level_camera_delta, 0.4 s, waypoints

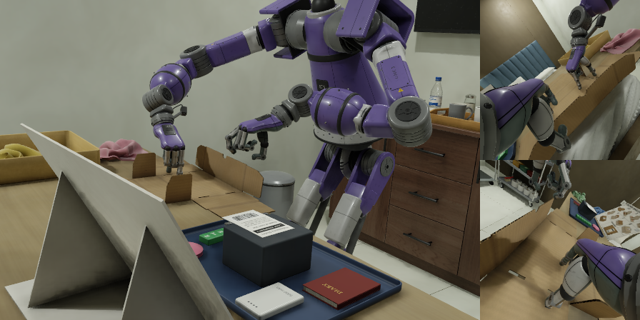R -170 399 1382, 0 100 -1, 47 0 -88, 50, tips 15 1 126, 15 87 128, 6 45 64, -10 43 56. L 23 333 1319, -27 96 -8, 93 28 25, 29, tips 16 -17 108, 16 -78 108, 6 -44 74, -10 -40 66. Base. Camera 417, 1 25 97, 100 -4 0

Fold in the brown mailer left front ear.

R502512503501500500485t500511501i501494500m500500500r500500500 L550493475499529489518t500512516i499488515m500500500r500500499 B500500500
